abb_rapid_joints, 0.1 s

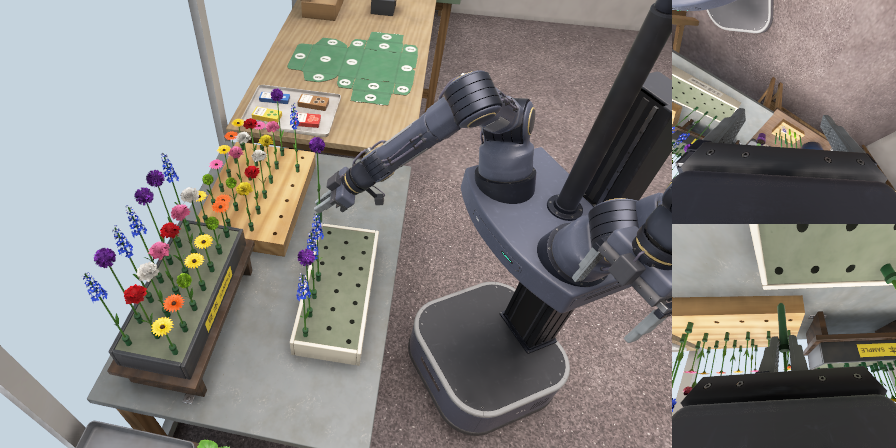R joints -39 64 -59 113 -18 -15 59, 551 -281 915, 60 -31 -74, 46 89 -1, 14. L joints -26 -21 -25 100 -29 88 -1, 301 370 1234, 19 0 -98, 0 100 0, 110. Torso joints 576. Base. Camera 865 609 1914, -25 -61 -75, -93 37 1
T_ROB_R: MoveAbsJ [-39.1,64.1,-58.7,113.0,-18.3,-15.0,58.6], vmax, fine, tool0;
T_ROB_R: g_MoveTo 13.6;
T_ROB_L: MoveAbsJ [-26.4,-21.5,-24.7,100.3,-29.0,88.5,-1.5], vmax, fine, tool0;
T_ROB_L: g_MoveTo 110.0;
Set_torso [575.9];
Set_base [0.0,0.0,0.0];

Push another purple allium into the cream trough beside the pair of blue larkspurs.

T_ROB_R: MoveAbsJ [-44.2,67.1,-56.6,109.3,-14.6,-9.8,59.9], vmax, fine, tool0;
T_ROB_R: g_MoveTo 13.3;
Set_base [0.1,0.0,0.0];
